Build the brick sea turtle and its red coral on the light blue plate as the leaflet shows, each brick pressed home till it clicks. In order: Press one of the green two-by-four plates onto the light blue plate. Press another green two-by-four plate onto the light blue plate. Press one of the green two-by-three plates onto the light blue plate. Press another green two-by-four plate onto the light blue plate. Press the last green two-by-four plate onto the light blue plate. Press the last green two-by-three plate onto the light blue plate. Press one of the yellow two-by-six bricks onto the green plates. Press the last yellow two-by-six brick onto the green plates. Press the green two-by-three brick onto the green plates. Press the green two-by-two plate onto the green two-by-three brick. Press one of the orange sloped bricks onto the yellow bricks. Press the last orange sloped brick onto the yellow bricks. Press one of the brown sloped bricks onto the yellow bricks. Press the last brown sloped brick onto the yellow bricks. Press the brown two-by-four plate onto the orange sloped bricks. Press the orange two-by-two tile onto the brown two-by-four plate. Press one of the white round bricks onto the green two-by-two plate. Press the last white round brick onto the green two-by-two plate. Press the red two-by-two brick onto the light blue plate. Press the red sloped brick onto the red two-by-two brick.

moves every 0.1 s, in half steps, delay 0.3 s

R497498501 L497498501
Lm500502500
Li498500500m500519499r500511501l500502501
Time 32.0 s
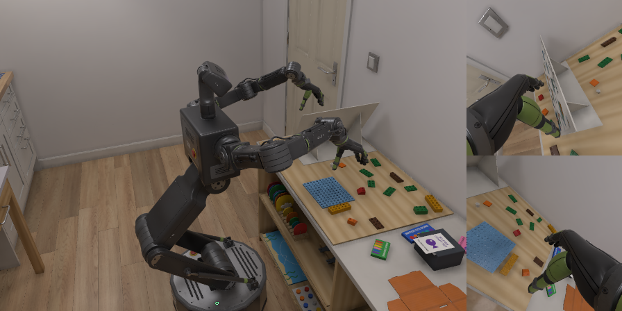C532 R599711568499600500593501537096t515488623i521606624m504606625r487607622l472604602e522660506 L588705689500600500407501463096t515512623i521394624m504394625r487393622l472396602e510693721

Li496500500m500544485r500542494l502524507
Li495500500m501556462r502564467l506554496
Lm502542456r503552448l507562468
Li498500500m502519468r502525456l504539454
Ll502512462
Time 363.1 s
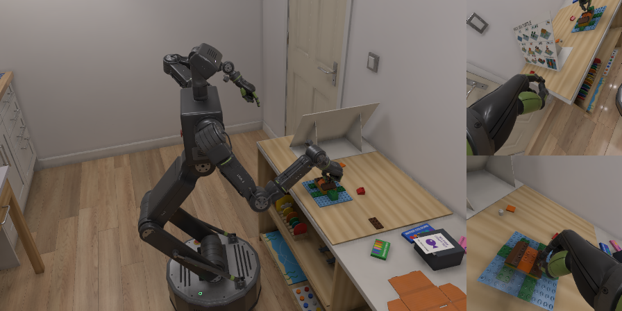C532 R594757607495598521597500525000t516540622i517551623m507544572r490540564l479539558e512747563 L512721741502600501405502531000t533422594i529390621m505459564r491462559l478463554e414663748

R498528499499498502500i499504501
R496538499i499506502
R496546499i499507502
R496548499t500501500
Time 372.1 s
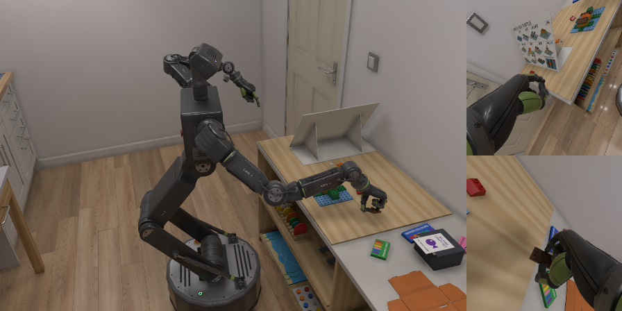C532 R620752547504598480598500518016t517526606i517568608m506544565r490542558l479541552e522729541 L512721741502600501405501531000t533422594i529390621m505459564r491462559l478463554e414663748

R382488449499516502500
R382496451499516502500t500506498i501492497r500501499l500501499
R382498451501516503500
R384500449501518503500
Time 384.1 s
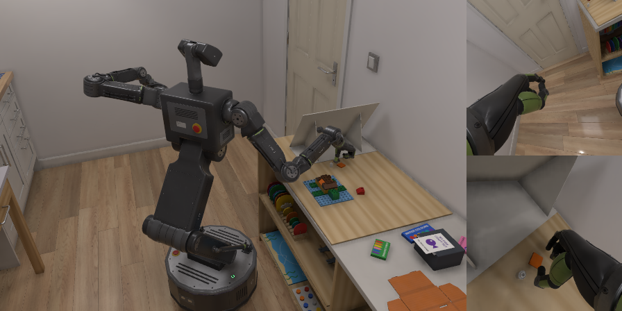C532 R624769661500600500586500552024t517520607i517574607m506544574r490541565l478539559e547743604 L394720759501600502419502441000t533422594i529390621m505459564r491462559l478463554e330663685

R497514503
R496526505500498500500
R497532503
R499528504
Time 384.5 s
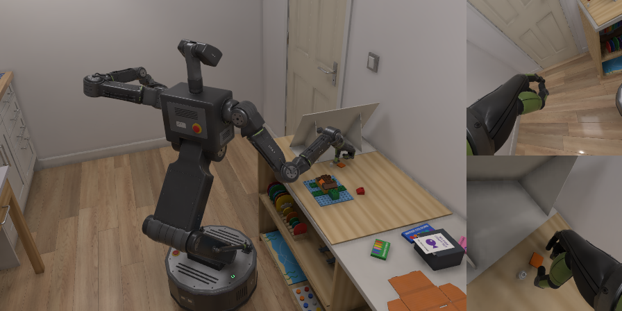C532 R624770661500600500586500552024t517520606i517574607m506544574r490540566l479539559e546743604 L394721759501600502419502441000t533422594i529390621m505459564r491462559l478463554e330663685

R499522504
R499516502
R500508500
Ri500500501
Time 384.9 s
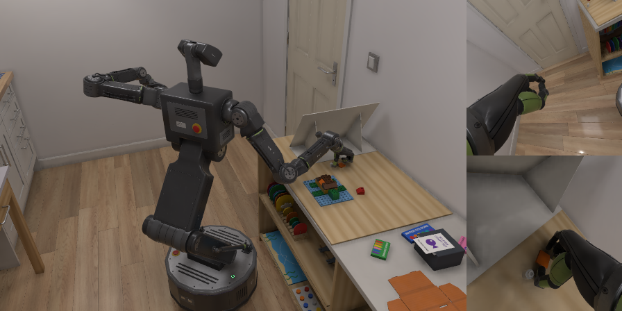C532 R623776662500600500585500553024t517520607i517574607m506544574r490540566l479539559e544745604 L394721759501600502419502441000t533422594i529390621m505459564r491462559l478463554e330663685

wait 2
Rt500504500i500496501
R500504500
Ri500495501
Rt501503500i501495500
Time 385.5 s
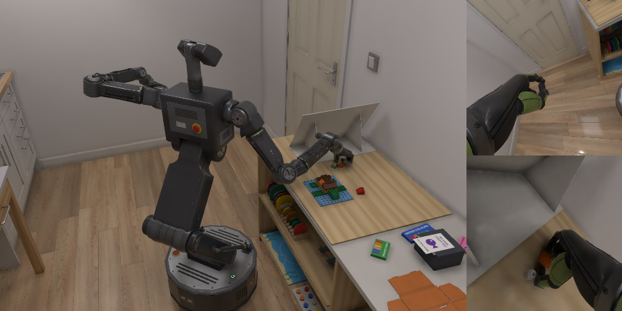C532 R623776662500600500585499552023t517520606i517573607m506544574r490540566l479539559e544745604 L394721759501600502419502441000t533422594i529390621m505459564r491462559l478463554e330663685

Ri501495500
R500502500t500503500i500495500
Rt500500499i500499500
R500504500t500502499i500497499m500500498r500501498l500500498
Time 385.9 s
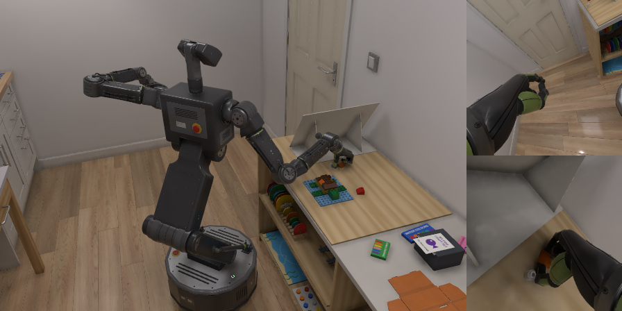C532 R623777662500600500585499552017t517524606i517568607m506544574r490540566l479539559e544745604 L394721759501600502419502441000t533422594i529390621m505459564r491462559l478463554e330663685

Rt500505498i501496498m500500497r500500497
R500502500m500500497l501500497
Rt500506498i501493498m500500497r500500497
Rm500500497r500500497l501501498
Rm500500497l500500498
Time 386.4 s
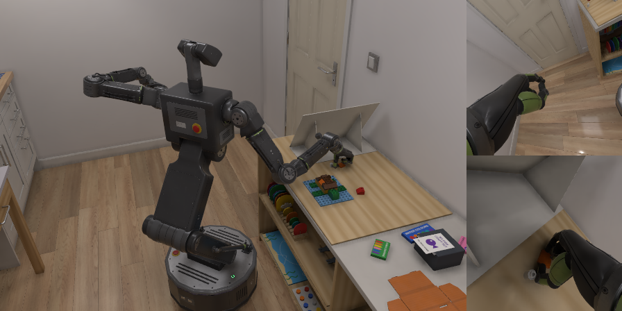C532 R623777662500600500585500552016t517525606i517568607m506544571r490540563l479539557e544745604 L394721759501600502419502441000t533422594i529390621m505459564r491462559l478463554e330663685

Rm500500497r500500497l500500498
hold
R500486500m500500497r500501497l500501498
R500458500
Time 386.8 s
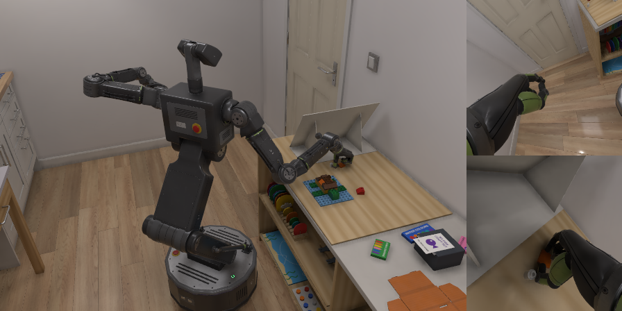C532 R623777662500600500585500552016t517525606i517568607m506544568r490540561l479540555e544745604 L394721759501600502419502441000t533422594i529390621m505459564r491462559l478463554e330663685

R494430487500502500500m500500497r500501498l500501498
R479412468500506500500
R465420443500510500500
R450440424500512500500m500501499r500501499l500501499
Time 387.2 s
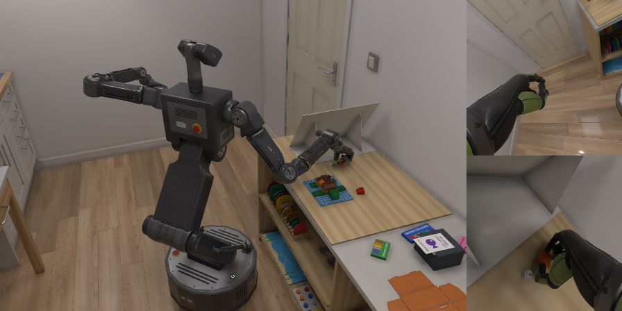C532 R623769661500600500585500552016t517525607i517567608m506544565r490541558l478541553e546743603 L394721759501600502419502441000t533422594i529390621m505459564r491462559l478463554e330663685

R442466410500514500500
R438484404498516499500
R437496402498518499500r499501499
R437500402498518499500
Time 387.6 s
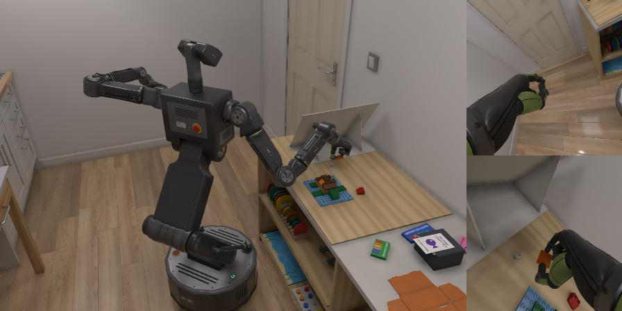C532 R613756646501600501589499545016t517525607i517567608m506545563r490542557l478542551e539743593 L394721759501600502419502441000t533422594i529390621m505459564r491462559l478463554e330663685

R441500408500514500500
R448502418500512500500
R462508438498508499500
R478518465497504501500
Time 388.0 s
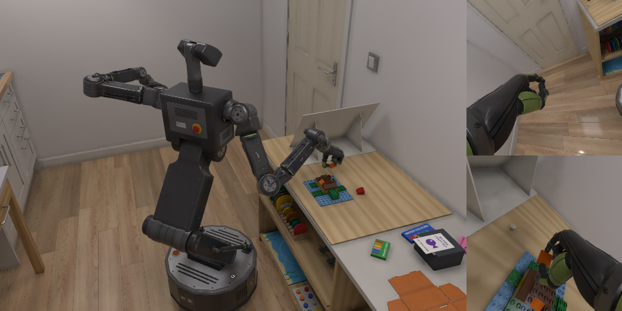C532 R599755625503600500594497534016t517525607i517567608m506545563r489542556l478542551e520746584 L394721759501600502419502441000t533422594i529390621m505459564r491462559l478463554e330663685

R489520483
hold
hold
R502500501
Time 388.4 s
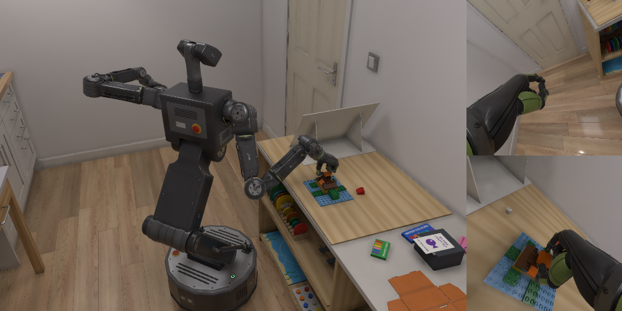C532 R593758616503600500595498530016t517525607i517567608m506545563r489542556l478542551e509746582 L394721759501600502419502441000t533422594i529390621m505459564r491462559l478463554e330663685

hold
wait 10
R503506499511504504500
R505510498521508507500
R505512498519508507500
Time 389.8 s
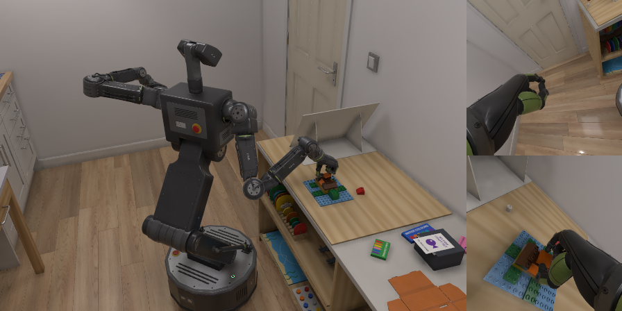C532 R593758616502600499595498530016t517525607i517567608m506545563r489542556l478542551e509746581 L394721759501600502419502441000t533422594i529390621m505459564r491462559l478463554e330663685

R503510499513504505500
R502508501
R502506501
R501504503
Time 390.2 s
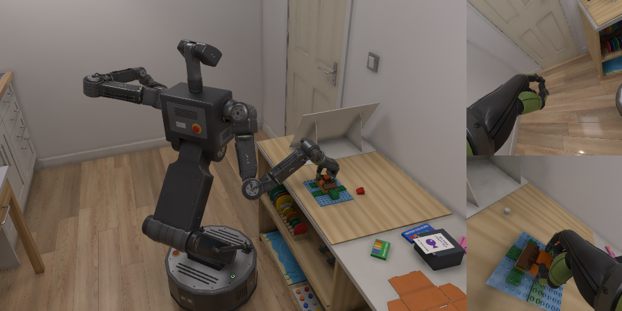C532 R594760616498599512597499525016t517525607i517567608m506545563r489542556l478542551e508748584 L394721759501600502419502441000t533422594i529390621m505459564r491462559l478463554e330663685

hold
hold
hold
hold
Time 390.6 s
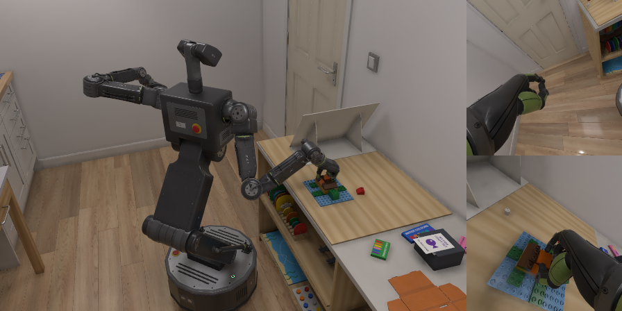C532 R594761616498599513597498525016t517525606i517568608m506545563r489542556l478542551e507748584 L394721759501600502419502441000t533422594i529390621m505459564r491462559l478463554e330663685

R502506501t500508497i502489495
R502510501t500511496i502487494
R499514502r500501500
R499516502
R502518501
R502518501
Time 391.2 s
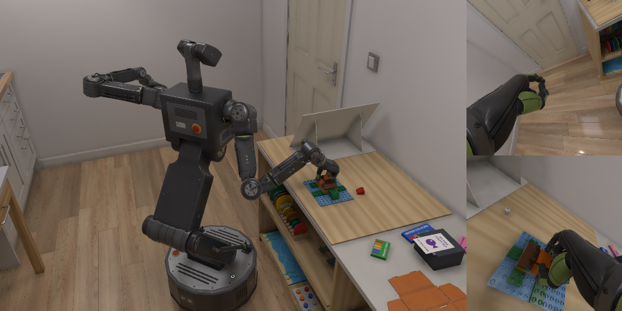C532 R594762616499599513597498525016t517525606i517568607m506545563r489543556l478542551e507748584 L393721759501600502419502441000t533422594i529390621m505459564r491462559l478463554e330663685

R502518501
R502518501
R500518500
R502520501
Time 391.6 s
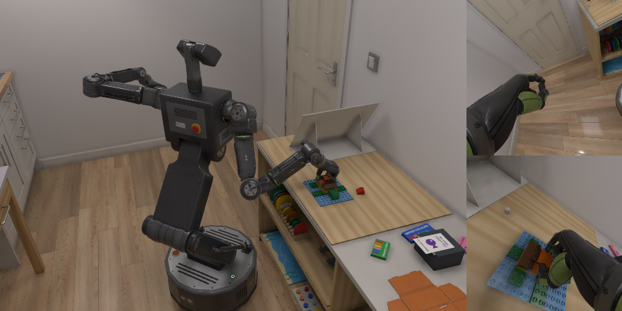C532 R594763616499599513597498525016t517525606i517568607m506545563r490543556l478542551e507748584 L393721759501600502419502441000t533422594i529390621m505459564r491462559l478463554e330663685

R502520501
hold
hold
R502508501t500505499i501493498
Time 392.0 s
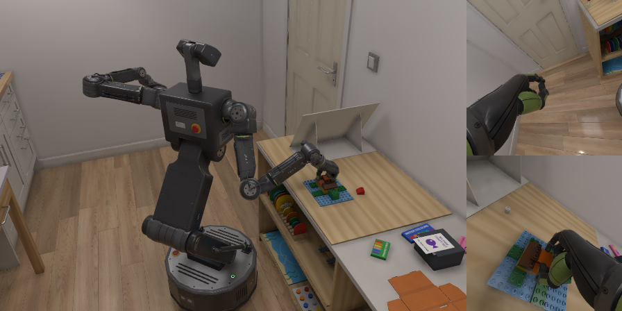C532 R594763616499599513597498525016t517526605i517568606m506545563r490543556l478542551e506748584 L393721759501600502419502441000t533422594i529390621m505459564r491462559l478463554e330663685

R502498501t500501500i500499500
R502498501t500497500i500502500
R502494501500500500500t500495500i500504500
R500472500t499495501i499504500
R501452503t499497500
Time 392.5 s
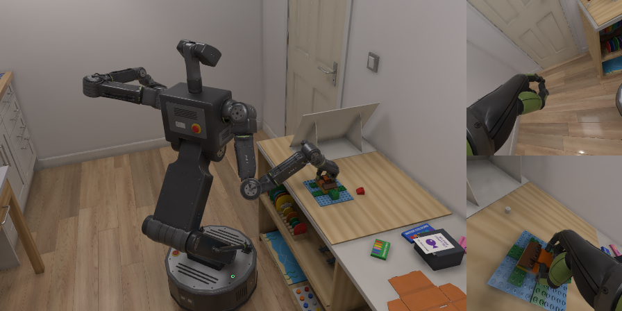C532 R594763616498599513597499525016t517526605i517568607m506545563r490543556l478542551e507748584 L394721759501600502419502441000t533422594i529390621m505459564r491462559l478463554e330663685

R501446503i499503500m500499505r500498503l501498502
R502452501t500499500m500498507r500499503l500499503
R502472501m500498508r500498507l501498506
Rm500500506r500500504
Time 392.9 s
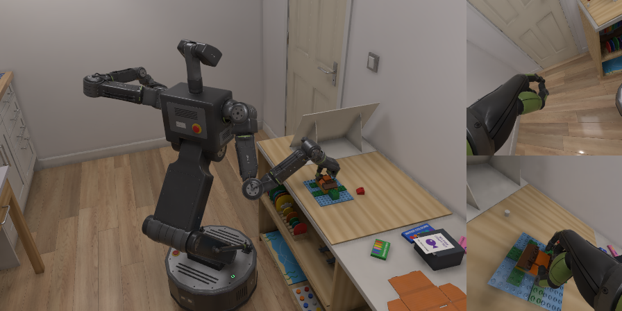C532 R594756616498599513597499525023t516521606i517572607m506545563r490543556l478542551e511746582 L394721759501600502419502441000t533422594i529390621m505459564r491462559l478463554e330663685

Rm500501504r500499503l500500502
Rm500501503r500500502l500500502
Rt500500501i500500501r500500502
Rt500498504i499503506r500500502
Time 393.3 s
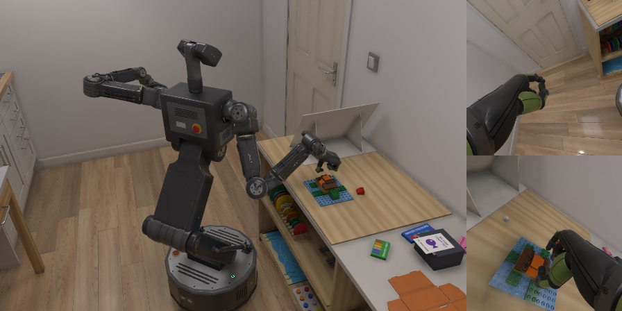C532 R594751616498599513597499525024t516520606i516574607m506543572r490541562l479539557e513745581 L394721759501600502419502441000t533422594i529390621m505459564r491462559l478463554e330663685

Rt502491513i498513515
Rt500480517i498524516r500499501l501500501
Rt500473512i500526509r500499501
Rt500477505
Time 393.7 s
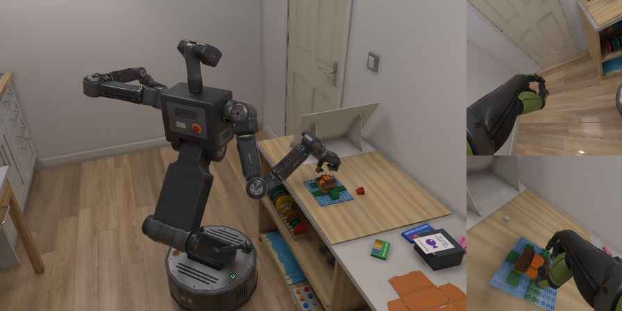C532 R594751616498599513597499525029t517517611i515579615m506544574r490541565l478539558e513745581 L394721759501600502419502441000t533422594i529390621m505459564r491462559l478463554e330663685

Rt500488500i501507499r500500501
Rt498495500
hold
hold
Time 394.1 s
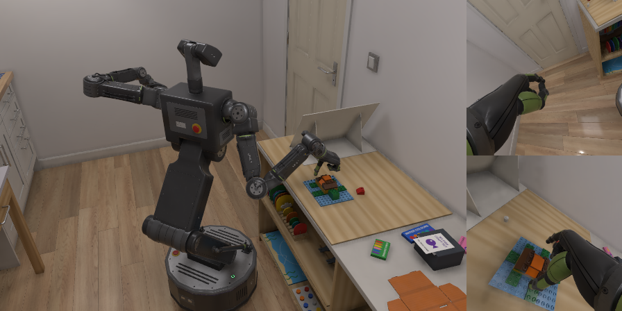C532 R594751616498599513597499525070t517489623i515605624m506544574r490540566l479539559e513745581 L394721759501600502419502441000t533422594i529390621m505459564r491462559l478463554e330663685

R502498505i500498501
R509490522500498500500t500511501i500482502
R517484542498494499500
R525490557496492499500t500514501
R528496567496490499500t500512500i500490500
R528498571494488498500t500512500i500489500
